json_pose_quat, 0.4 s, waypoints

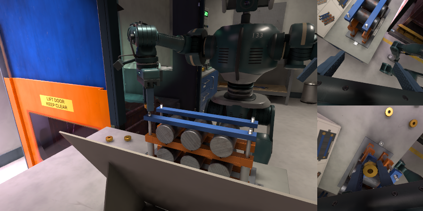R 544 -207 223, 0 0 -100, -71 -71 0, 31. L 384 227 304, 17 -53 -83, -95 -31 0, 110. Base. Camera 1044 106 417, -83 -46 -31, -48 88 -2
{"right": {"position": [0.544, -0.207, 0.223], "rotation": [0.000, -0.924, 0.383, 0.002], "gripper": 0.031}, "left": {"position": [0.384, 0.227, 0.304], "rotation": [0.169, 0.775, -0.562, 0.234], "gripper": 0.110}, "base": [0.000, 0.000, 0.000]}

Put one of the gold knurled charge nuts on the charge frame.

{"right": {"position": [0.545, -0.208, 0.208], "gripper": 0.000}}
